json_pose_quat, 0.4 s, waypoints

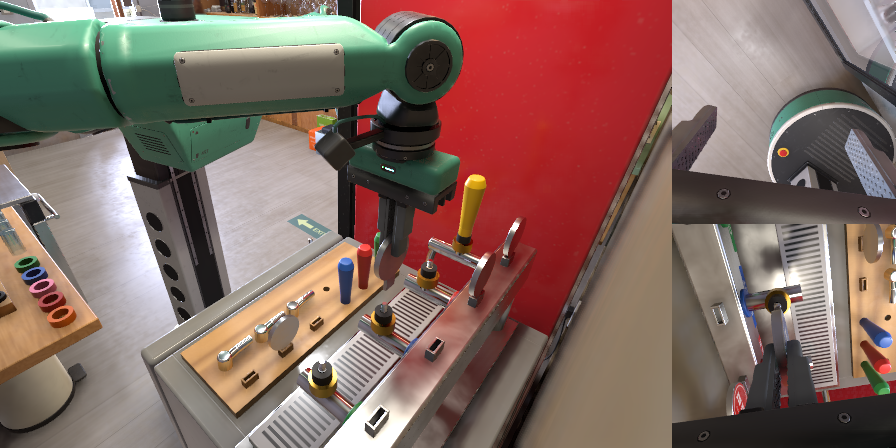R 669 -292 1165, -1 0 -100, -97 25 1, 7. L 245 481 832, 1 -1 -100, 48 -88 1, 110. Base. Camera 780 -649 1431, -39 74 -55, 88 47 -1
{"right": {"position": [0.669, -0.292, 1.165], "rotation": [0.002, 0.613, -0.790, -0.004], "gripper": 0.007}, "left": {"position": [0.245, 0.481, 0.832], "rotation": [0.004, 0.969, 0.248, 0.003], "gripper": 0.110}, "base": [0.000, 0.000, 0.000]}

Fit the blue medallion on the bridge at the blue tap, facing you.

{"right": {"position": [0.740, -0.323, 1.154], "rotation": [0.001, 0.613, -0.790, -0.001], "gripper": 0.000}}
